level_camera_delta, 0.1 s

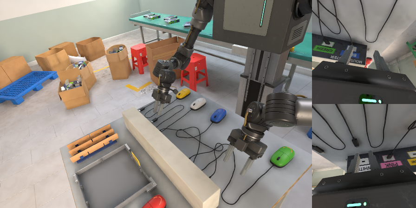R -84 646 813, -38 88 -30, 63 0 -78, 27. L 203 603 402, -40 88 -26, 55 0 -83, 60. Camera 1502, -8 59 81, 99 14 0

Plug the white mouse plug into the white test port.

R495518525501500500500 L500500500
